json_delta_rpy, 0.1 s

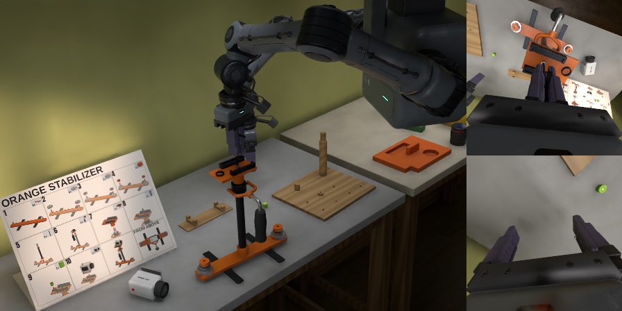R 395 -309 104, 0 0 -100, 0 100 0, 94. L 482 68 343, 0 0 -100, 79 61 0, 8. Base. Camera 671 1467 1049, -11 -88 -46, -99 16 -6

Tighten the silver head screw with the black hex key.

{"left": {"position": {"x": 0.0, "y": 0.5, "z": -0.9}, "grip": 0.00}}
